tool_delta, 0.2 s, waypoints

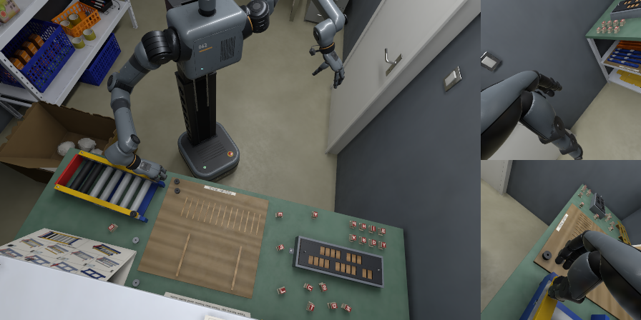R -286 1071 419, 0 100 0, 98 0 -22, 39, tips 15 16 124, 26 71 124, 6 72 124, -13 41 66. L 491 853 856, 0 100 0, -85 0 53, 96, tips 17 13 122, 29 -106 123, 6 -107 125, -18 -107 121. Base. Camera 1178, 8 90 43, 100 -9 0

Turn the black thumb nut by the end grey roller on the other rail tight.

R505505500500500500492t504509499i500500500m500500500r500500500 L498499501500500500500 B500500500
